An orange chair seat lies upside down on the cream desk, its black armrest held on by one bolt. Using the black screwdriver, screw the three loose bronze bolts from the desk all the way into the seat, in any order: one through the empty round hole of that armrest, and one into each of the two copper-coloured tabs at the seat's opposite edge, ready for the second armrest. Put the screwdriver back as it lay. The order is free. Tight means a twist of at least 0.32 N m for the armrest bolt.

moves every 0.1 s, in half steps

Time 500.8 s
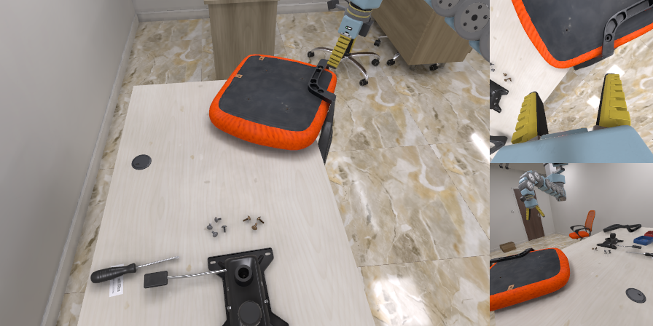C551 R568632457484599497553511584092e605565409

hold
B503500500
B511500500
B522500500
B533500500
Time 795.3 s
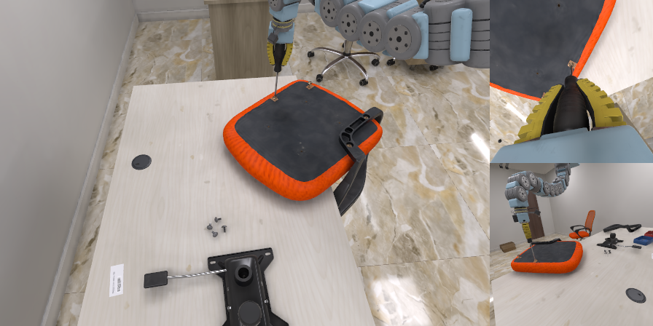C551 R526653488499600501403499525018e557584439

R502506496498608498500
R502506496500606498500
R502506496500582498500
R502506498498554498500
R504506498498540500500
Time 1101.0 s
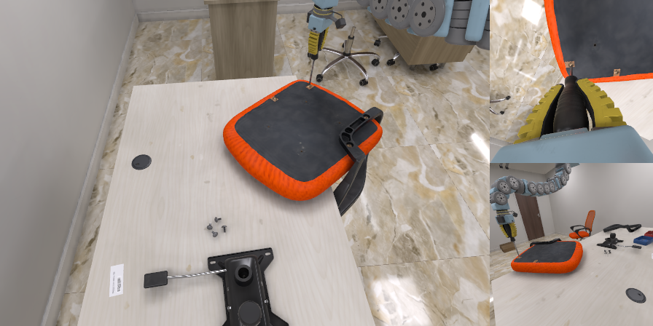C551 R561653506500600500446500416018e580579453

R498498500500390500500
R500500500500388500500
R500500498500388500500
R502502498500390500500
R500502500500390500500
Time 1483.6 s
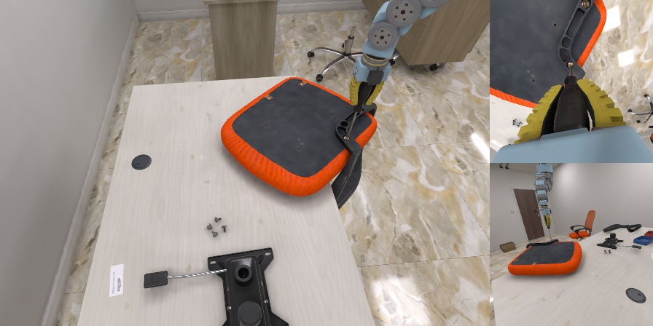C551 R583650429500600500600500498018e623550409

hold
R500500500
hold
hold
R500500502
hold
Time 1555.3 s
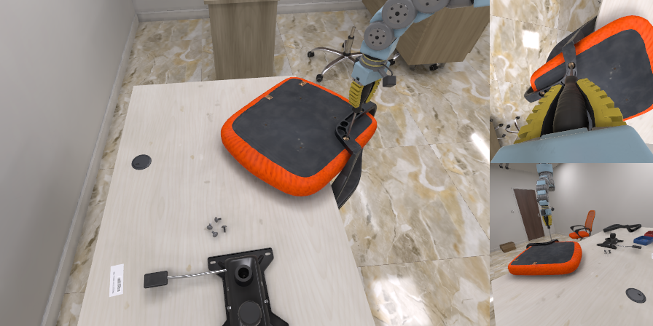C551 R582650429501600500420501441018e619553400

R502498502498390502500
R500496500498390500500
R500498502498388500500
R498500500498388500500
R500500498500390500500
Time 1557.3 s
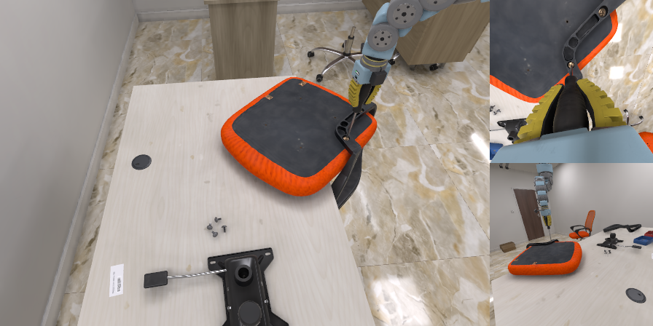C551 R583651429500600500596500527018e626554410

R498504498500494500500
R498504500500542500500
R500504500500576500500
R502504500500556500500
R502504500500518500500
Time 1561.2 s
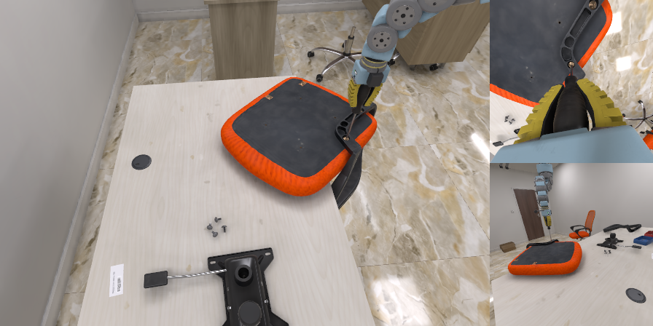C551 R582651429500600500600500506018e625554409

R496502500500590498500
R500502502498610500500
R502502500500608502500
R500502500500582500500
R500502498500554500500
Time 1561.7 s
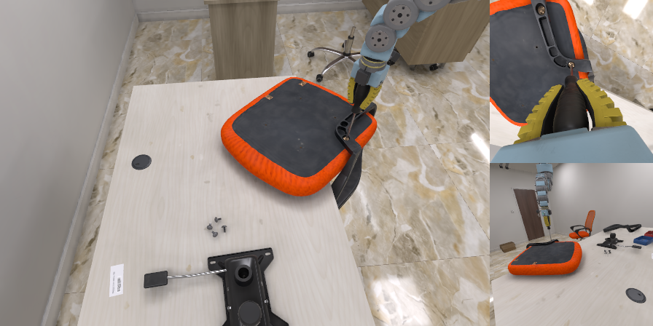C551 R582651429500600500572500431018e621551408

R500502498500542500500
R500502502498538500500
R500502500498538500500
R500502498500544500500
R500502498500570500500
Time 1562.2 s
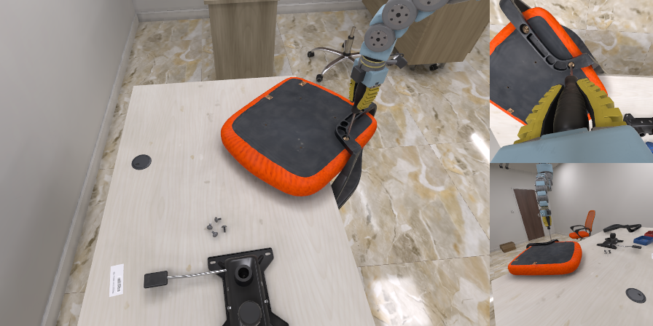C551 R582651430500600500539500408018e620551406

R502502502498598500500
R502502502498612500500
R502502498500614500500
R502502498500614500500e497514476
R502502498500614500500
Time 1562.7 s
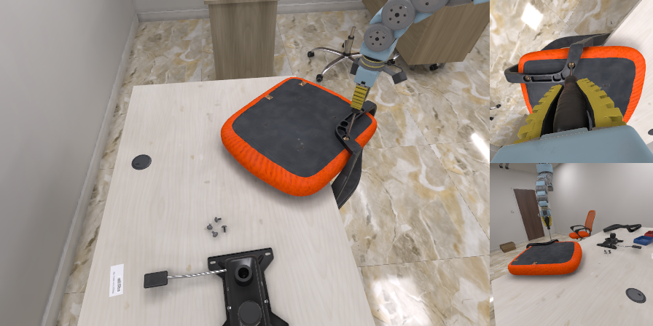C551 R582651430500600500447500415018e619553402

R502502500500616500500
R504502500500614500500
R500502498502612498500
R498502498502610498500
R500504498502610500500
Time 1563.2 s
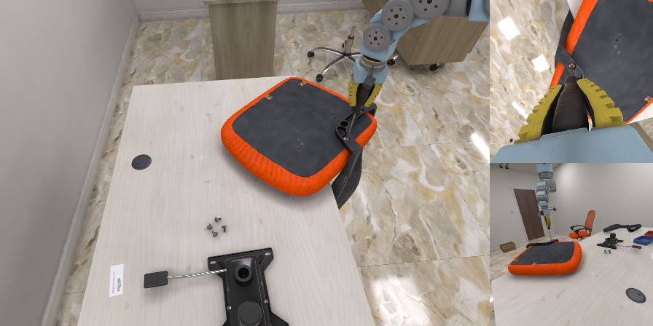C551 R582651429501600499402501518018e620561396

R502504500502608502500
R502504502500584500500
R502502502500554500500
R502504500502540500500
R500502498502536498500
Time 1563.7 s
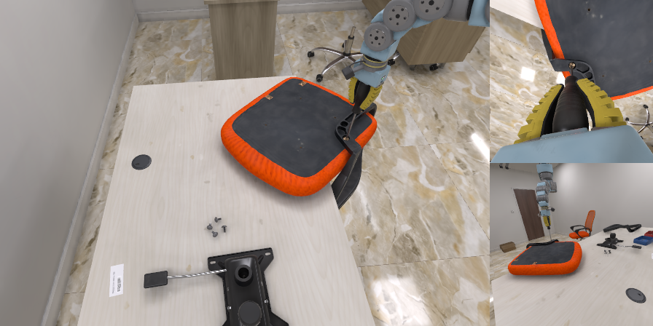C551 R582651429500600499437500578018e621562395

R502502502500536500500
R502502502500536500500
R500502498502550498500
R502504500500578498500
R504502500500584500500
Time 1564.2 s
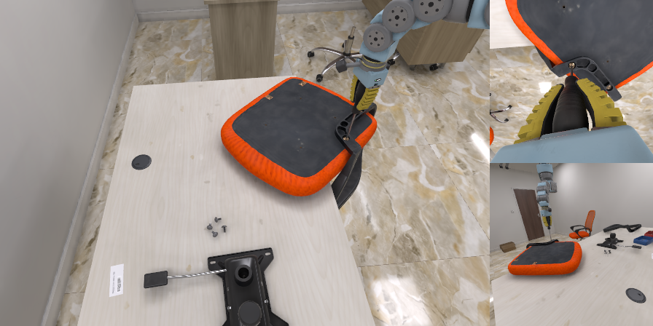C551 R582651429500600500472500596018e621563395

R504502500500548500500
hold
hold
hold
R502498498500488498500
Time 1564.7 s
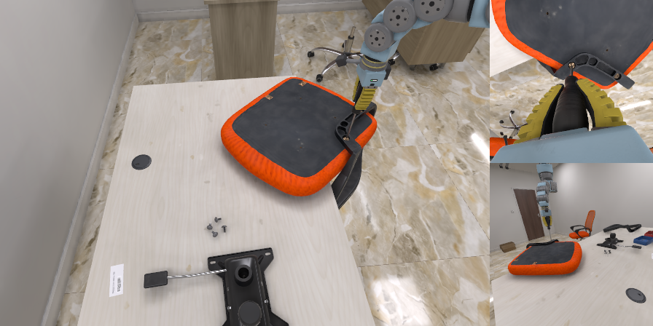C551 R582651429499600500502500600018e621562394

R502494500500476498500
R502492500500482498500
R500492500500486498500
R498496498500454498500
R498498500500414500500
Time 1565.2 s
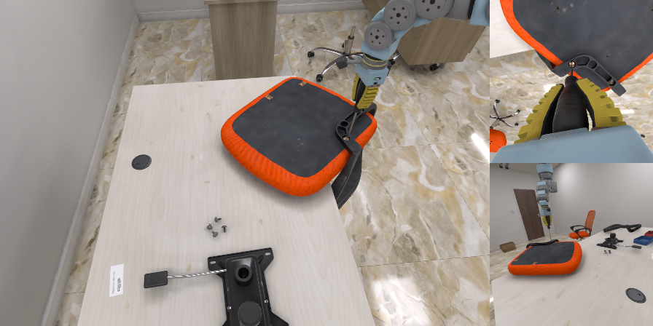C551 R583650429500600500483500599018e621561394

R500500500500398500500
R500498500500396500500
R500500502498396500500
R500500502498396500500e497488512
R500498500500392500500
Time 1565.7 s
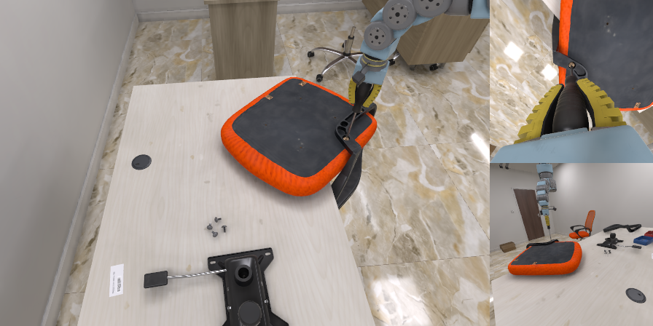C551 R582650429500600500405500532018e620558396

R500498496500390500500
R498496502498390500500
R502498502498390500500
R500500502498390500500
R496496500498388500500
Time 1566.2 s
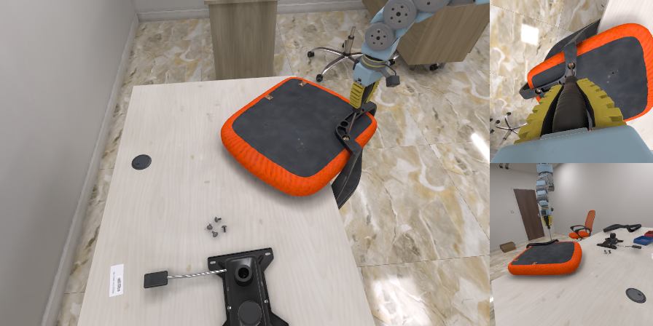C551 R582650429500600500419500441018e619551401

R500498500498388500500
R500498500498390500500
R498500498500390500500
R502502498500390502500
R500500500498390500500
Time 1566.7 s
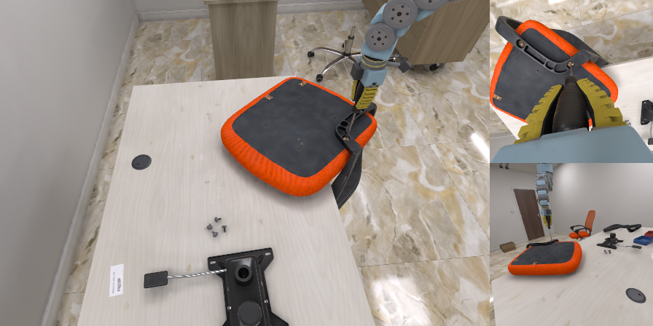C551 R582650429500600501524501403018e619548405

R500500502498390498500
R500500500498390500500
R502502502498390502500
R500500502498390502500
R498500500498390500500
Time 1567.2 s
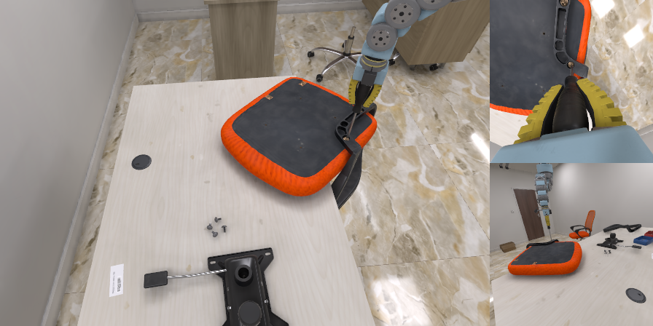C551 R582650429501600500597499474018e623551409

R498500498500422500500
R500500498500468502500
R500498502
R500498502
hold
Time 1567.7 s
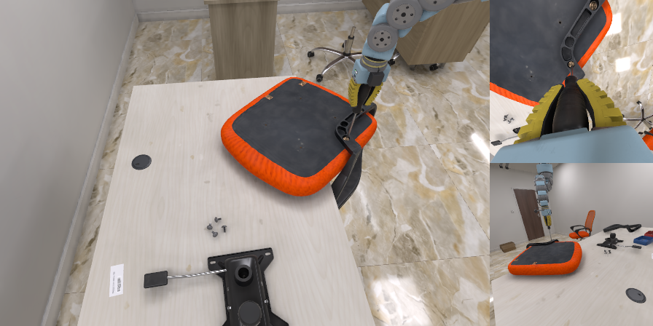C551 R582651429500600500600500509018e625553409

R498500500500506500500
R498500502500510500500
R498502502500486500500
R498502502500450500500
R498504500500452500500
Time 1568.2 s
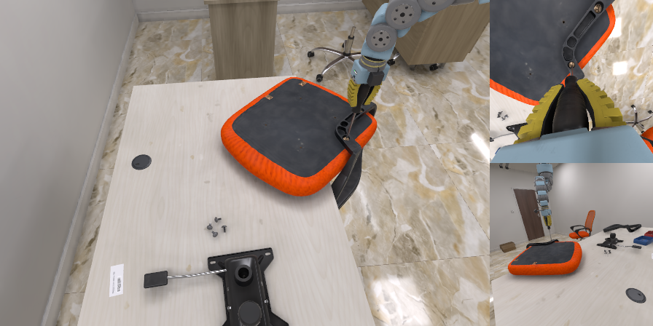C551 R582651429501600500599499517018e626555410

hold
R502504498500528500500
R504504502498572502500
R504504502498566500500
R502504500500530498500
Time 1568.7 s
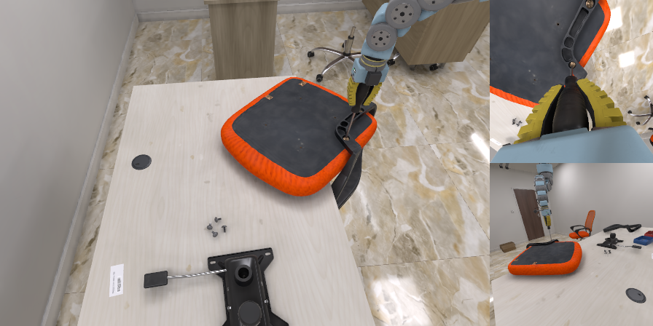C551 R582651430499600500600501500018e625553410

R502504496502494498500
R504504500500472500500
R504504500500474500500
R500504500500488498500
R500502498500496498500
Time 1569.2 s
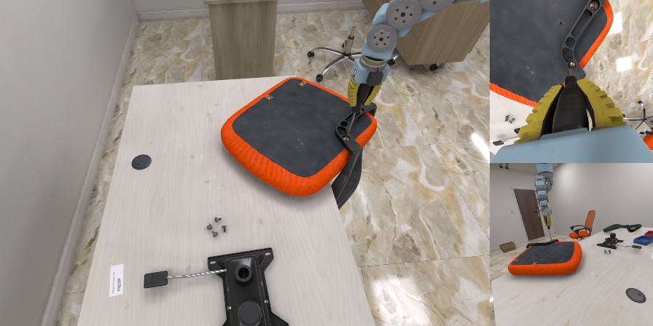C551 R582651429500600500600500509018e625554410

hold
hold
R500504498500482500500
R500504498500456500500
R500504498500460500500
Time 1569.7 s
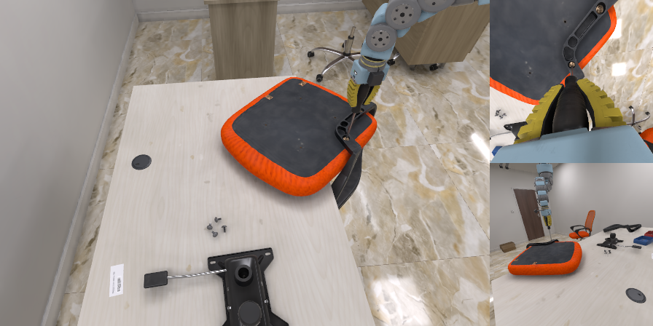C551 R582651429501600500597499525018e626556410

hold
R500504500500526500500
R500504502500572500500
R500504502500566500500
R504504500500528500500
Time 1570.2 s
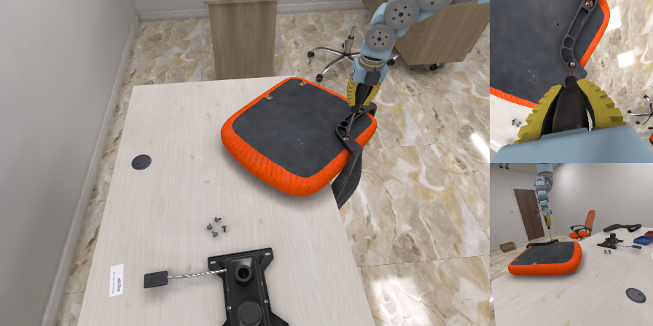C551 R581651430500600500600500496018e625555409

R504504500500494500500
R504502500500472500500
R504504500500474500500
R498504500500488498500
hold
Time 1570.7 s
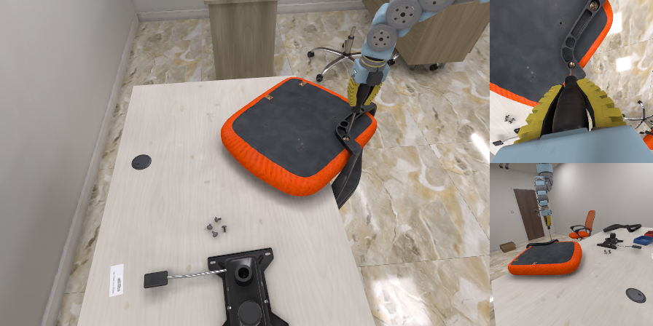C551 R582651430500600500600500509018e625555410

hold
R504502498500472502500
R504502496500458502500
R502502498500510500500
R498502498500556498500
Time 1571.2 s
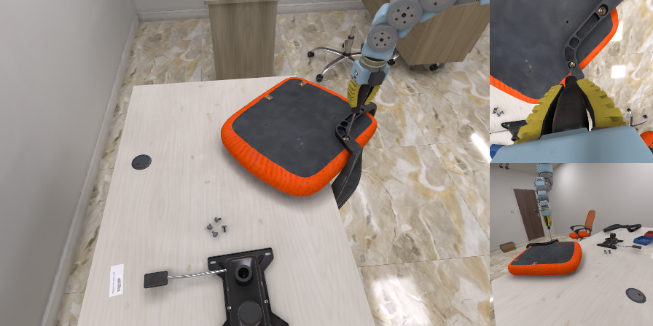C551 R582651429500600500598500517018e626555410

R498502498500510498500e492502497
R502504498500444500500
R502504498500446500500
R502504500500486500500
R502504500500540500500
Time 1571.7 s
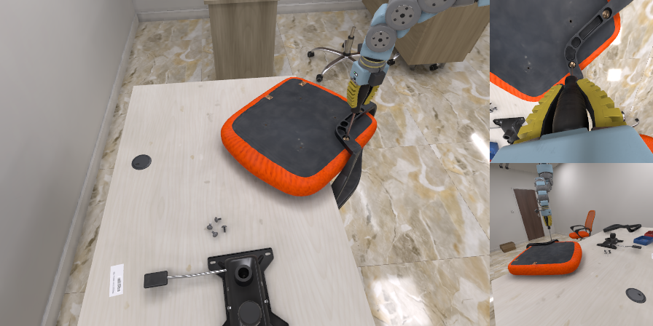C551 R581651429501600501595499530018e626556409

R502504504498576500500
R502504500500556500500
R502504500500516500500
R502504502500486500500
R502504500500470500500
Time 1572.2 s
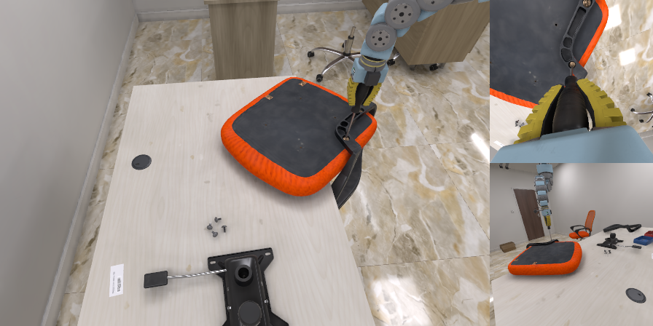C551 R582651430500600500600500499018e625554410

R502504500500476500500
hold
hold
hold
R498502498500472498500
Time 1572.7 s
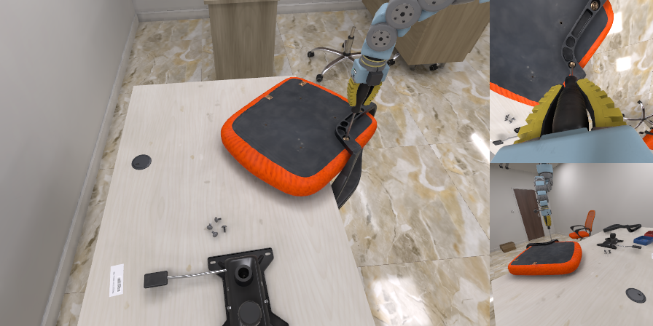C551 R582651430500600500600500509018e625554410

R500502498500458498500
R502502498500510500500
R504502500500556502500
R502502498500510500500
R500504498500444498500
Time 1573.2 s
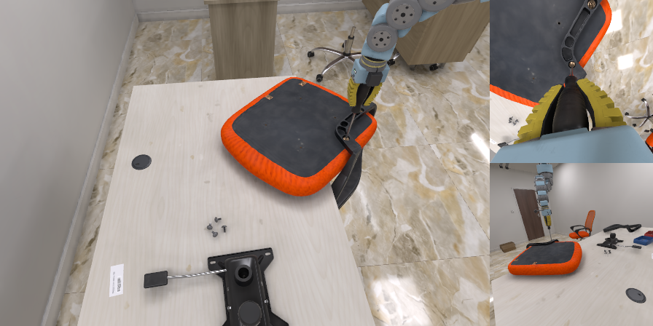C551 R582651429500600500600500509018e626554410

R500504500500446500500
R498504500500486500500
R498504500500540500500
R500504502500574502500
R502504502500556502500
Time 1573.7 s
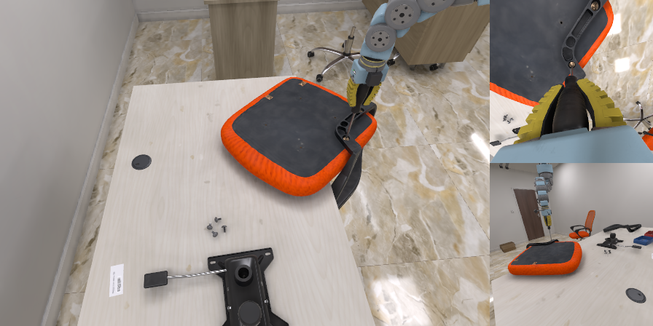C551 R581651429500600500600500502018e625555410

R502504500500518500500
R502504500500484500500
R500504500500468498500
R500504500500476498500
hold
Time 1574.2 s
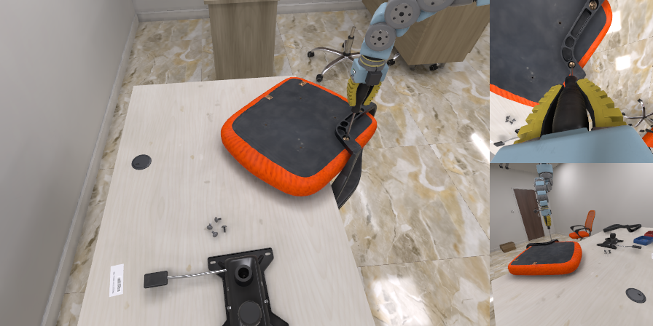C551 R582651430501600499600499508018e626556410

hold
hold
R502504498500472502500
R502504498500450502500e504500502
R500504498500464500500
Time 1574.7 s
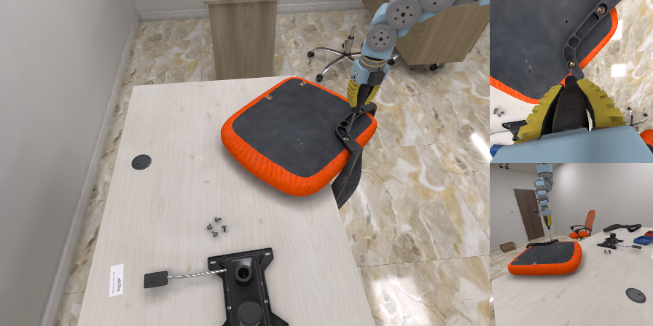C551 R582651430500600500596500527018e627556410

R502504498500494500500
R502504500500540500500
R502504500500574500500
R502504500500556500500
R502504500500518500500
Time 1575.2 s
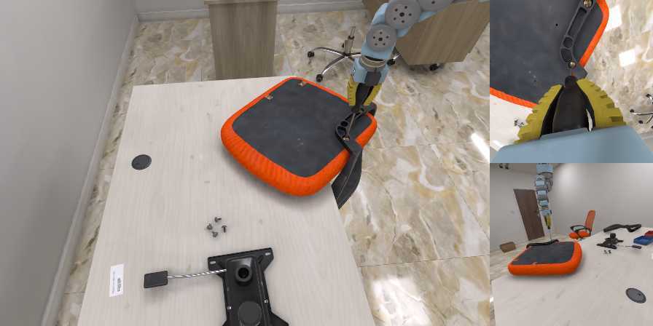C551 R582651430500600500600500495018e625553410

R500504500500486498500
R500504500500470498500
R502504500500476500500
hold
hold
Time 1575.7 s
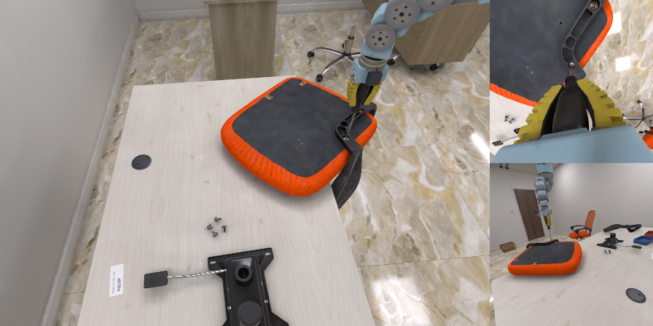C551 R582651430500600500600500509018e625555410

hold
R500504498500472500500
R500504498500450500500
R502504498500464502500
R502504500500494502500
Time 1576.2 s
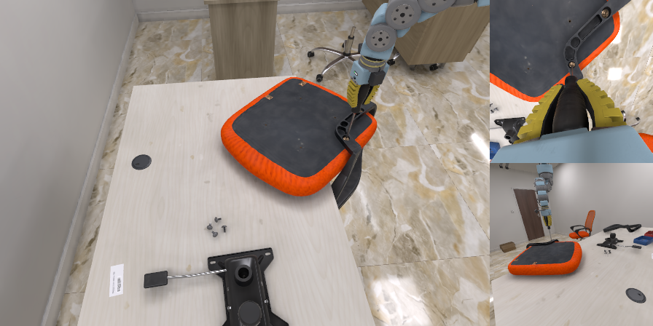C551 R582651429500600500595500531018e627556410

R500504500500540500500
R500504500500576500500
R502504500500556500500
R504504500500516500500
R500504500500486498500
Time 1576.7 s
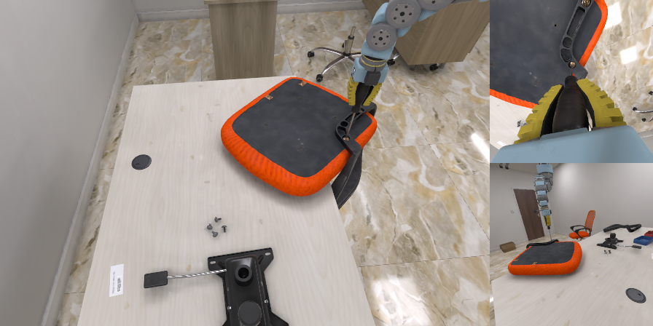C551 R582651430499600500600501494018e625553410

R500504498502470498500
R500504498502476500500
hold
hold
R502502500500482500500
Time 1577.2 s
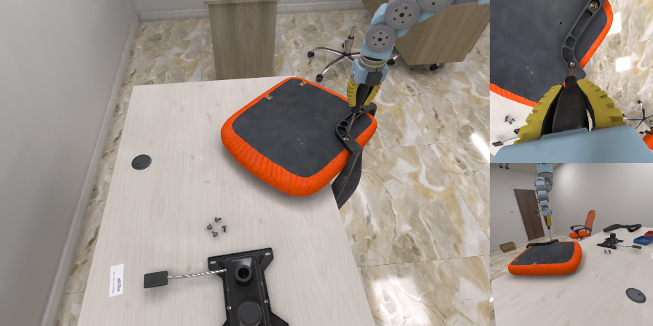C551 R581651429500600500600500509018e625555410

R502500500500474500500
R502500500500502500500
R502500500500524500500
R502502500500492500500
R502502500500452500500
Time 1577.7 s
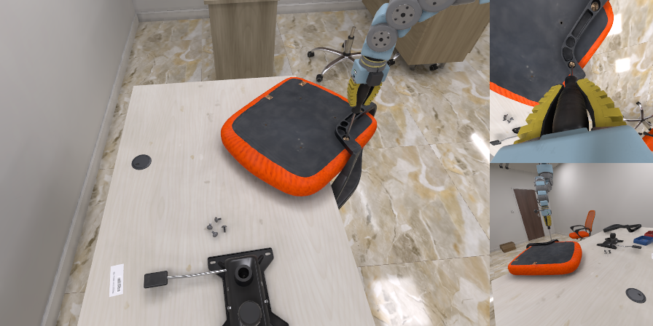C551 R582651429500600500599500515018e626555410

R500504500500460500500
R500504500500492500500
R500504502500540500500
R500504502500576500500
R500504502500556500500
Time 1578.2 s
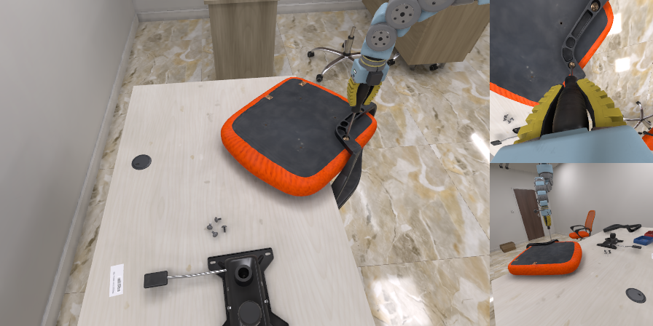C551 R582651430500600500600500502018e626555410

R502504500500516500500
R502502500500486500500
R502502498502470500500
R502504500500476500500
hold
